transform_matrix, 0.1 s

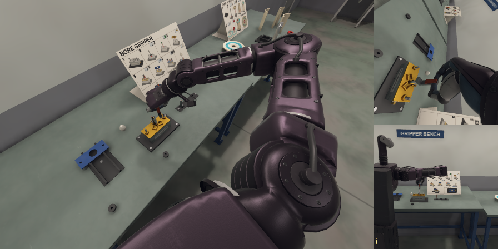R 467 -165 193, 41 -5 -91, 16 99 1, 3, tips 15 27 90, 16 47 92, 5 38 54, -9 35 48, -18 34 44. Base. Camera 108 -43 617, 45 -33 -83, -60 -80 0
matrix: -0.898 0.158 0.412 0.467 0.150 0.987 -0.053 -0.165 -0.415 0.014 -0.910 0.193; gripper: 0.003; thumb: 0.015 0.027 0.090; index: 0.016 0.047 0.092; middle: 0.005 0.038 0.054; ring: -0.009 0.035 0.048; little: -0.018 0.034 0.044
base: 0.000 0.000 0.000

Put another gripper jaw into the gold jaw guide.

matrix: -0.898 0.158 0.411 0.467 0.150 0.987 -0.052 -0.165 -0.414 0.015 -0.910 0.193; gripper: 0.000; thumb: 0.016 0.031 0.088; index: 0.016 0.044 0.090
base: 0.001 0.034 -0.038
